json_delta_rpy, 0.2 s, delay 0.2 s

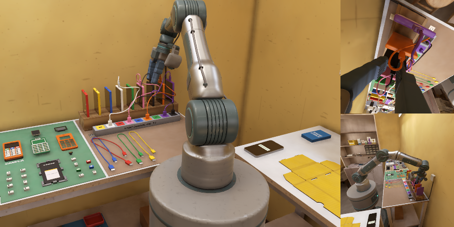R 686 113 171, -16 30 -94, -89 -46 1, 24. Base. Camera -764 212 622, 91 -11 -39, -11 -99 3

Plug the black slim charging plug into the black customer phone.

{"arm": {"position": {"x": 1.1, "y": -3.5, "z": 9.0}}}
